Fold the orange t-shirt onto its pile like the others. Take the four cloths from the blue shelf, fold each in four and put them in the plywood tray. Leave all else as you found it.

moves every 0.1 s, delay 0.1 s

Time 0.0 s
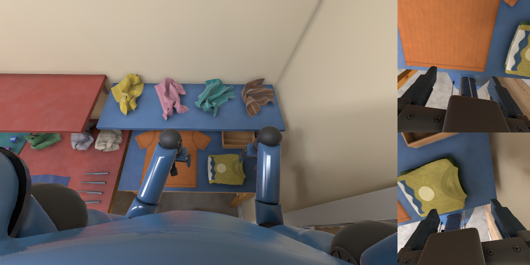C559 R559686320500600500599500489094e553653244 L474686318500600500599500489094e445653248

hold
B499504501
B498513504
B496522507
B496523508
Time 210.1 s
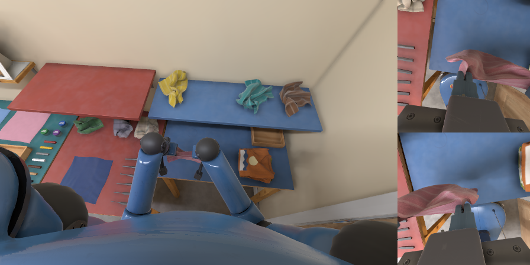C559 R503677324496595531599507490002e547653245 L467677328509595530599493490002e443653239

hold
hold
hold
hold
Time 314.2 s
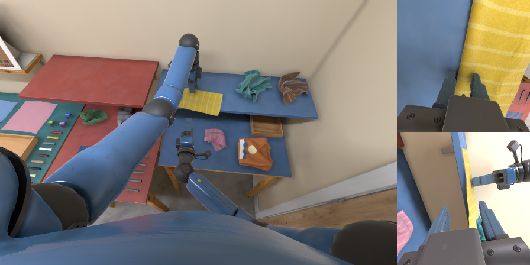C559 R488657354505510599500401510053e545653243 L492654402505600498477499403029e468604327

hold
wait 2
L500499499
hold
hold
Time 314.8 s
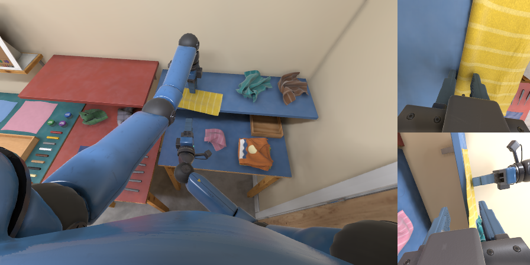C559 R488657354505510599500401510053e545653243 L492654402505600498477499403029e468604327

hold
L500501499
hold
L500502500
L500502500
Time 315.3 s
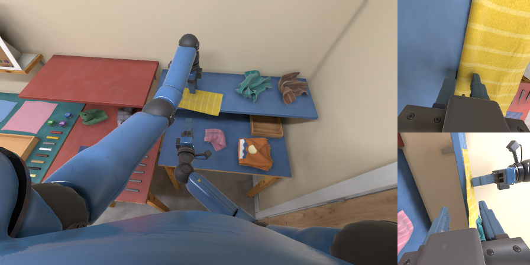C559 R488657354505510599500401510053e545653243 L492654402505600498477499403029e468604327

L500502500
L500502500
L500502500
L500502500
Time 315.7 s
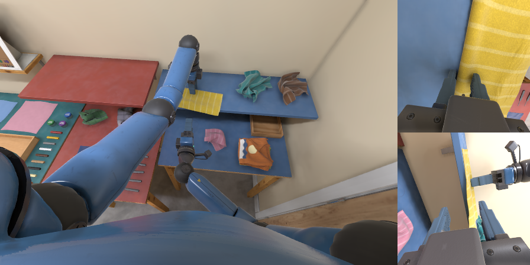C559 R488657354505510599500401510053e545653243 L492655402505600498477499403029e468604327

L500502500
L500502499500500500496
L500503498
L500502498500500500491
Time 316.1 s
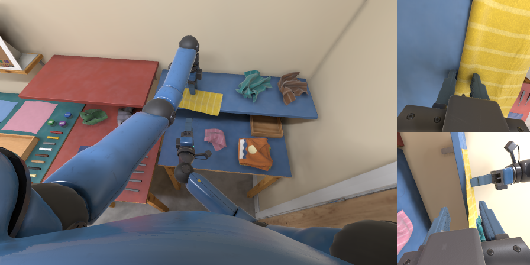C559 R488657354505510599500401510053e545653244 L492656402505600498477499403029e468604327

L500502497
L499503497500500500495
L499503497
L499503496500500500494
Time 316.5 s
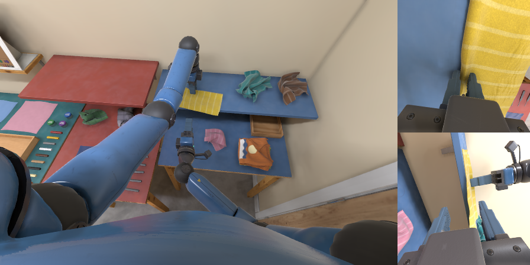C559 R488657354505510599500401510053e545653243 L492656401504600499477500403016e467606326

L499503496
L499502496499500500496
L499503496
L499503496500500500495
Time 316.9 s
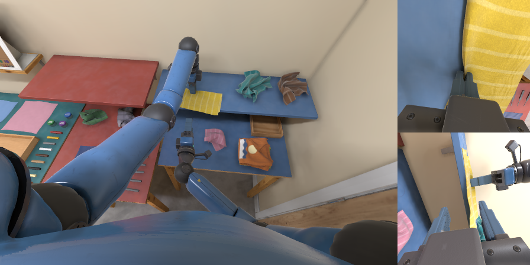C559 R488657354505510599500401510053e545653243 L491656400504600499477500403004e467608325

L499502496
L499502496
hold
hold
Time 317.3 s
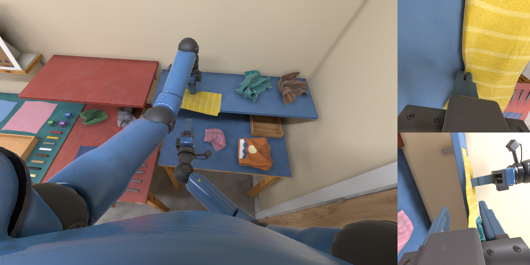C559 R488657354505510599500401510053e545653243 L491656399504600499477500403002e467610324

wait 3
L500499499500500499500
L500499498500500498500
L499499498500500497500
L499499497501500497500
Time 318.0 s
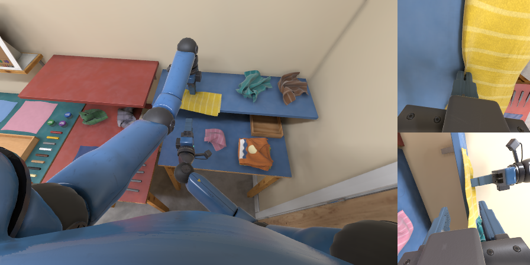C559 R488657354505510599500401510053e545653243 L491655398507600499477501403002e466611323

L499499496502500497500
L499500495
L499500493501500498500
L500500492501500497500
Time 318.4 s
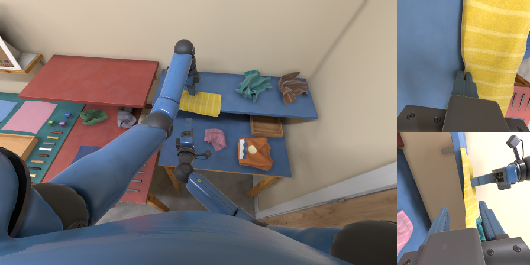C559 R488657354505510599500401510053e545653243 L490655396510599502478504403002e465615320

L499500491502500497500
L498500491502500498500
L498501489501501498500
L498501489501501497500
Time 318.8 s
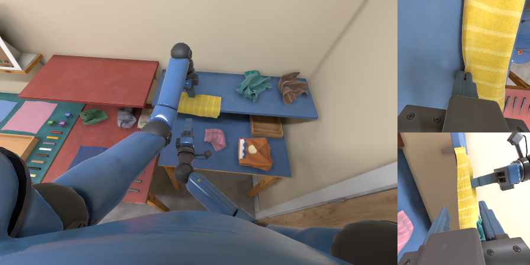C559 R488657354505510599500401510053e545653243 L490655392514599504477507403002e463621316

L499501493
hold
hold
L500501500
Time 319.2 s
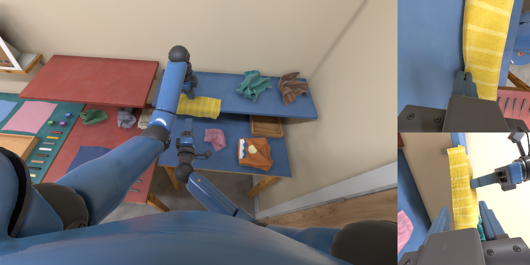C559 R488657354505510599500401510053e545653244 L490655391516599505477508403002e462623315

hold
hold
hold
hold
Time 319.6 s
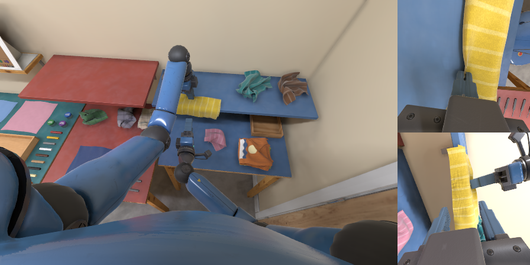C559 R488657354505510599500401510053e545653243 L489655390516599505477508403002e462623314

hold
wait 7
R499500501500500500509
R495502507502501500500
R492504513504502500518
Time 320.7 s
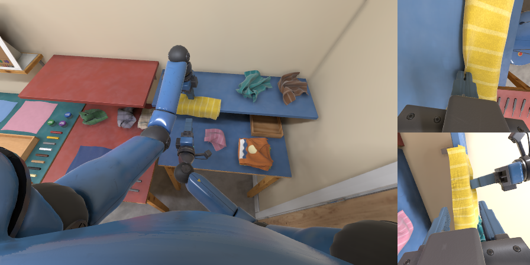C559 R487658355505510599500400510053e544652245 L489655390516599505477508403002e462623315

R493504515504503500500
R495503515504503500500
R498502515
R500502515
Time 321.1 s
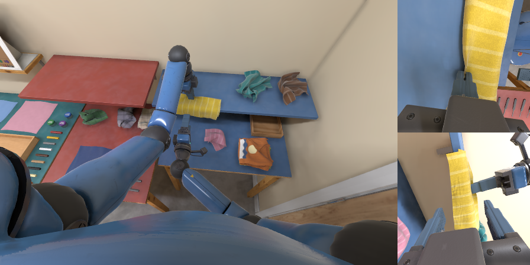C559 R485659361509504599500400503071e539651250 L490655390516599505477508403002e462623314

R501501515
R502500516
R502500518
R501499518
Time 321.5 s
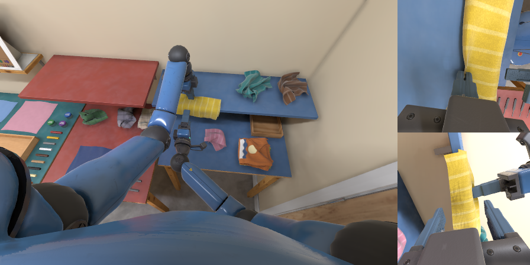C559 R485660367509503599500400503071e536650253 L489655390516599505477508403002e462623315

R502500519
R502500520
R502499521
R502499521
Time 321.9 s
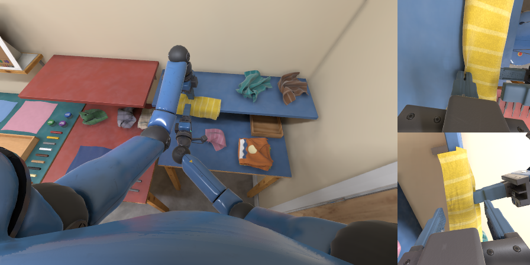C559 R486659377510504599501400503071e533648260 L490655390516599505477508403002e462623315

R502500513
hold
hold
hold
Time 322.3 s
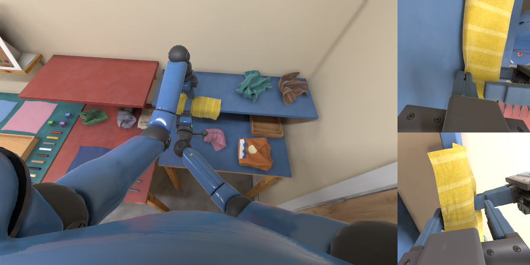C559 R487659382509504599500400504071e532647262 L490655390516599504477508403002e462623314

R499499500
hold
R500498500
R500494500
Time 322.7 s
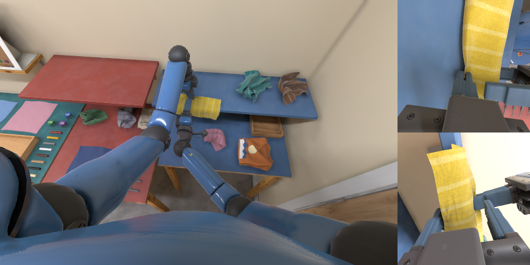C559 R487659382509504599501400504071e532647262 L490655390516599505477508403002e462623315

R499492499500499500500
R499493496499499500500
R500494494
R499494492499501500500
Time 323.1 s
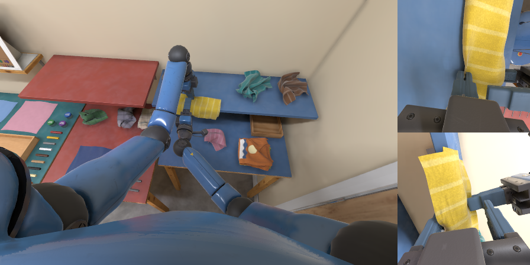C559 R486656380509504600500400504072e533648261 L490655390516599505477508403002e462623314

R499495490499501500500
R499495489499501500500
R499496491499501500500
R499497493499501500500
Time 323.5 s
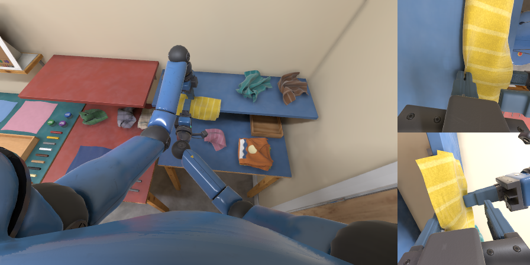C559 R486654377510506599500400506072e534649259 L490655390516599505477508403002e462623315

R499498495499500500495
R500499497
R500499499500500500486
hold
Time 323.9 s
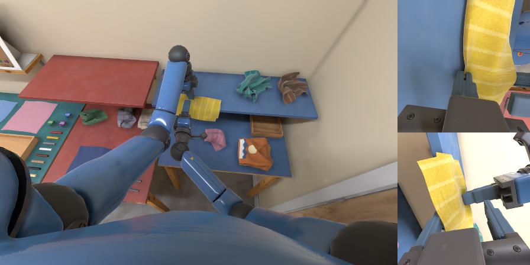C559 R486653374510507599501400507071e534649257 L490655390516599505477508403002e462623315

R500499501500500500478
R500500500
R500501500500500500491
hold
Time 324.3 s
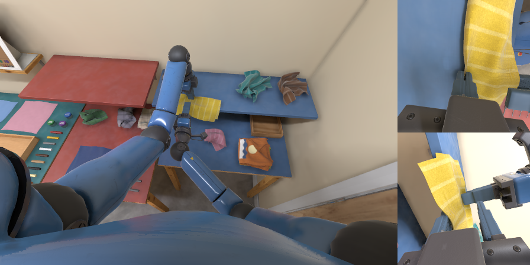C559 R486653374510507599501400507047e534649257 L490655390516599505477508403002e462623315

R500501501499500500490
hold
R500501500500501500491
hold
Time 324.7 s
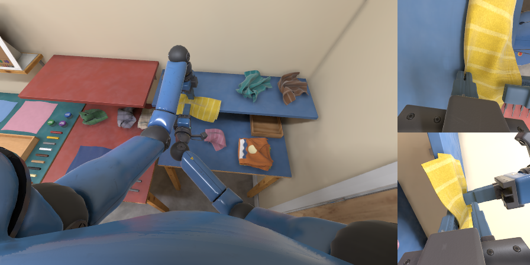C559 R486654374510508599501400508022e534649257 L490655390516599505477508403002e462623315

R500501500500500500490
hold
R500501500499500500495
R500501500499500500495
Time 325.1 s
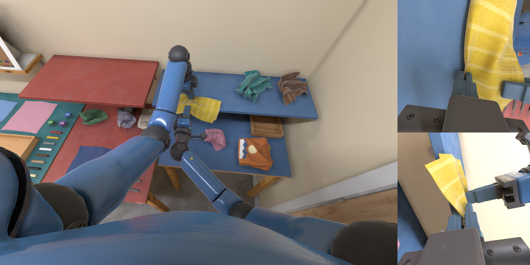C559 R486654374511508599501400508006e534649257 L490655390516599505477508403002e462623315

hold
hold
hold
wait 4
R500496501 L500497502501499499500
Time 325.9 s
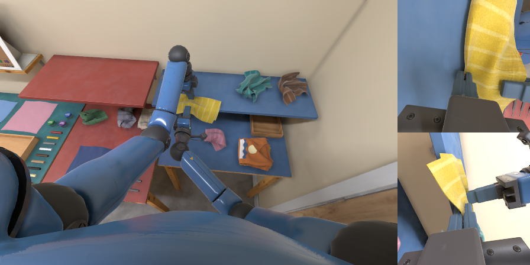C559 R486654374511509599501400509006e534649257 L490655390516599505477508403002e462623315

R501492503501499500500 L500492504502498499500
R501487506502497500500 L500487507504498498500
R501484508503496500500 L500483509504497497500
R500483509503496500500 L499482511504497496500
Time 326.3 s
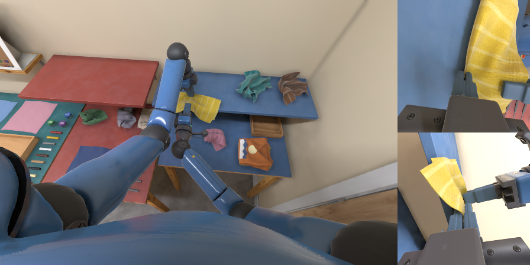C559 R486649377507506600501400506006e535649258 L489650393519598510481513403002e461622315

R500483510503496500500 L499482512504497495500
R501484511504496500500 L499483512503497495500
R502484510504496500500 L499483511503497495500
R504483509 L500484508503497496500
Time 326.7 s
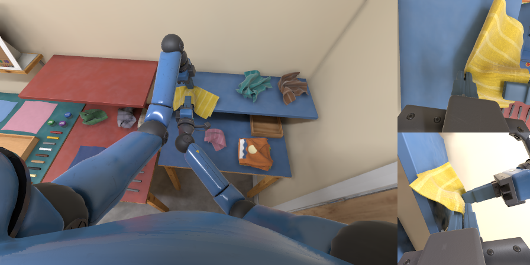C559 R487642381501501600500400501006e535648260 L489642398525595515487519403002e460620318

R506482507502499500500 L501486505503498496500
R507481506 L502485504504498496500
R506481505502499499500 L502483504504498497500
R505481504 L501482504505498497500
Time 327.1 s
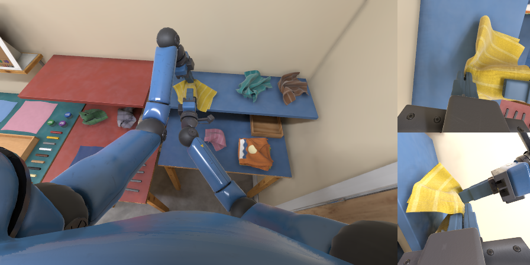C559 R489634384499498600499400498006e535648261 L490635401530593521491525404002e459619319

R504481504501499500500 L501481504505499497500
R502480503501498501500 L502480504505499497500
R501481502 L502479503506499497500
R501481501501498500500 L501479502506500497500
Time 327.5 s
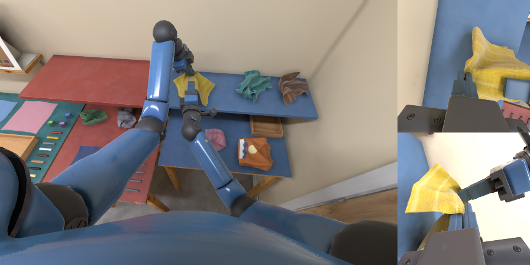C559 R490626386497497600500400497006e535648263 L490628402533590528494532405002e459618319

R500481500501497500500 L501479501506500498500
R499484499500497500500 L501483500505499498500
R498488498500498500500 L501489500503500499500
L500494500502500499500
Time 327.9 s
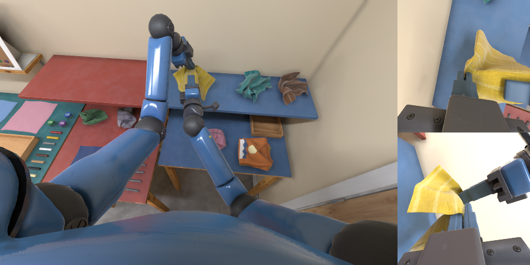C559 R490619386493497600500400497006e535647264 L491620403536586536495540408002e458618320

R499498500
hold
hold
hold
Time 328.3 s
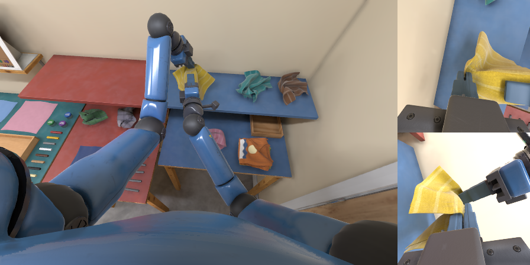C559 R490618386493497600500400497006e535647264 L491619403536586537496541409002e458618319

hold
hold
hold
hold
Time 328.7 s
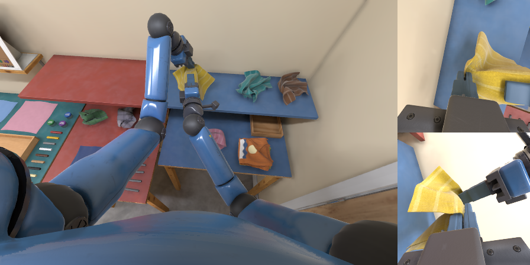C559 R490618386493497600500400497006e535647264 L491619403536586537496541409002e458618319

hold
hold
hold
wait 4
R500500499500497500500 L500499499500498501500
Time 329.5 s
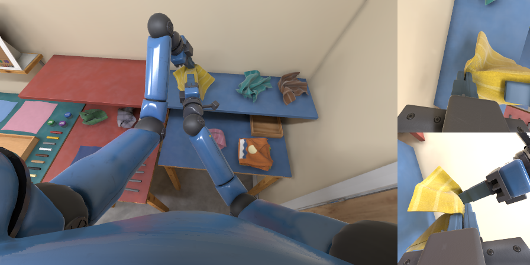C559 R490618386493497600500400497006e535647264 L491619403536586537496541409002e458618319

R499500497499494499500 L499498498499495501500
R500498495499491499500 L498497496499491501500
R502497494500489500500 L498497493499489500500
R504496493500488500500 L498497492500488500500
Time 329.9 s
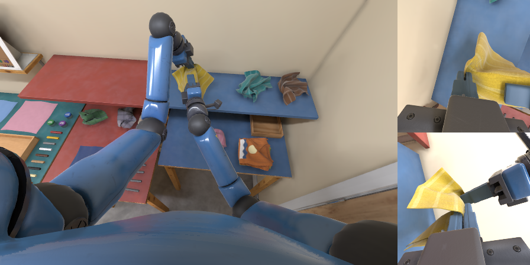C559 R490618384480498598500400498006e538648262 L490618401531586539506539408002e460619318

R507495492500489500500 L499496491500487499500
R508496491500490500500 L500495490500488497500
R508498491499490500500 L500495490501488495500
R508499489498489500500 L500496488502488494500
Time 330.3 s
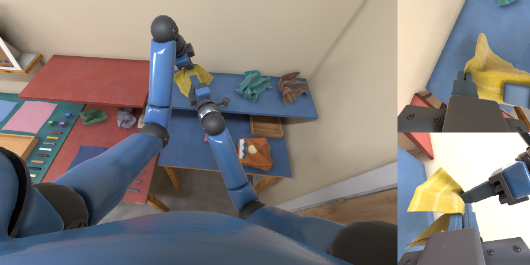C559 R493616381465499594500400499006e543650259 L489616397527585546526539412002e461623315

R507499487498488500500 L500497485502489494500
R505499485499487499500 L500499483502490494500
R504498484500487499500 L499500482502490493500
R503498484501487500500 L498501482502490493500
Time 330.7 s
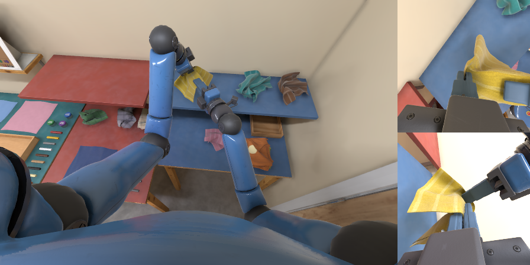C559 R496616374448501585499400501006e547651256 L489616390527581553543539419002e461629309

R503498485501487500500 L498501482501490493500
R504499487500488500500 L497501483501490492500
R504502488499489501500 L497501483501490492500
R504504488498489501500 L496500481501490493500
